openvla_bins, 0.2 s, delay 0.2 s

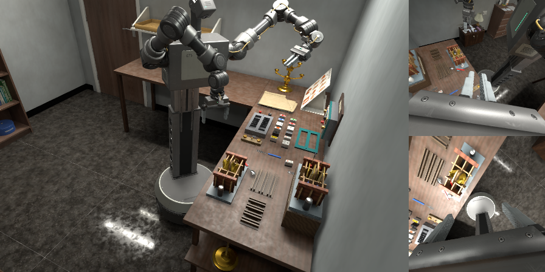R 52 -87 1305, -6 81 59, -92 18 -34, 110. L 472 -406 1472, -75 66 5, -42 -53 73, 15. Base. Camera 1063, 6 -81 -58

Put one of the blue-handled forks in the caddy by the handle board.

128 128 128 128 128 128 255 128 128 128 128 127 127 34 129 128 152
